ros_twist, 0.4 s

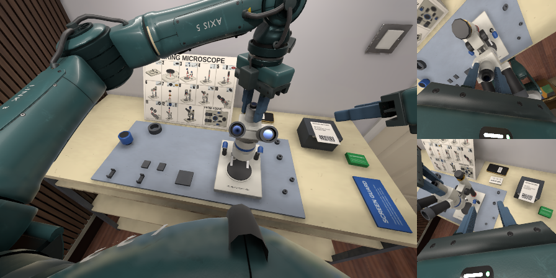R 413 -226 1156, 61 36 -71, 51 -86 0, 48. L 440 -36 1113, 1 0 -100, -76 -65 0, 33. Base. Head 10 46. Camera 109 14 1347, 69 12 -72, 17 -99 0

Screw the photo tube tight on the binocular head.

right_twist: {linear: {x: 0.000, y: 0.000, z: 0.000}, angular: {x: 0.00, y: 0.00, z: 0.00}}
right_gripper: {position: 0.048}
left_twist: {linear: {x: 0.000, y: 0.000, z: 0.000}, angular: {x: 0.00, y: 0.00, z: 0.00}}
left_gripper: {position: 0.045}
cmd_vel: {linear: {x: 0.000, y: 0.000}, angular: {z: 0.000}}
head: {pan: 0.00, tilt: 0.00}
